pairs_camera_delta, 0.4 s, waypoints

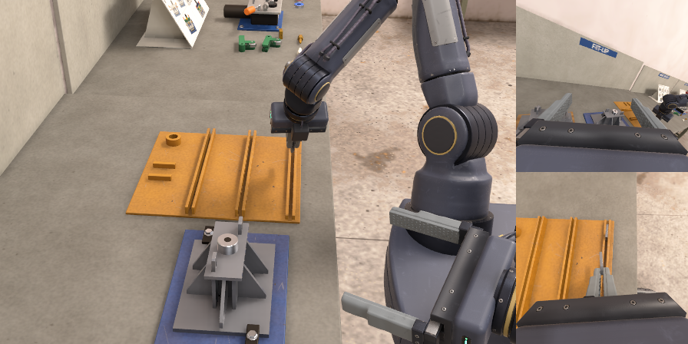R 75 -65 1320, -6 46 89, 100 -2 8, 5. L 124 89 632, -84 -24 48, 51 -66 56, 110. Base. Camera 736, 2 -84 -54

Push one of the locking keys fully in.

R: position x=-13 y=+3 z=-94 rotation rx=+0.2 ry=-14.7 rz=-9.8 grip=-5 | L: position x=+0 y=+0 z=+0 | base forward=+0 left=+0 turn_left=+0.0
